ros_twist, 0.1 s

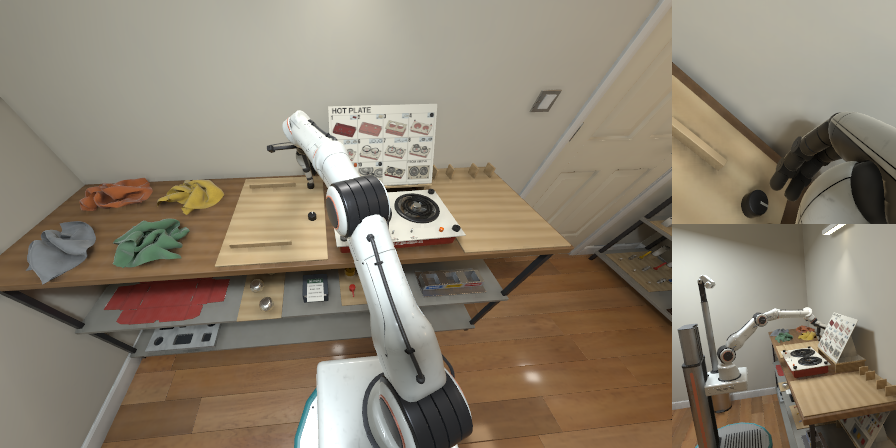R 864 185 79, 0 -14 -99, 100 -1 0, 37, tips 22 37 177, 34 96 178, 9 96 178, -14 57 94, -30 55 85. Base. Head -5 45. Camera 24 150 621, 70 -6 -71, -9 -100 0

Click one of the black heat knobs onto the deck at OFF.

twist: {linear: {x: 0.049, y: 0.015, z: -0.060}, angular: {x: 0.00, y: 0.00, z: 0.00}}
gripper: {position: 0.037}
thumb: {thumb_x: 0.000, thumb_y: 0.000, thumb_z: 0.000}
index: {index_x: 0.000, index_y: 0.000, index_z: 0.000}
middle: {middle_x: 0.000, middle_y: 0.000, middle_z: 0.000}
ring: {ring_x: 0.000, ring_y: 0.000, ring_z: 0.000}
little: {little_x: 0.000, little_y: 0.000, little_z: 0.000}
cmd_vel: {linear: {x: 0.000, y: 0.000}, angular: {z: 0.00}}
head: {pan: 0.00, tilt: 0.00}
